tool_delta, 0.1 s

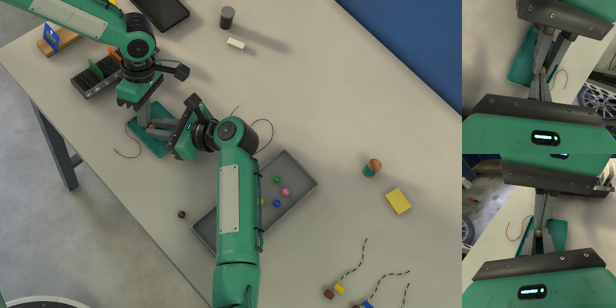R -21 1080 529, -77 55 33, 39 -1 92, 15. L -46 1076 546, 9 93 -36, -43 -29 -86, 1. Camera 1099, 12 91 40, 99 -13 0

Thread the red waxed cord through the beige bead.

R500500500500500500494 L500500500500500500504
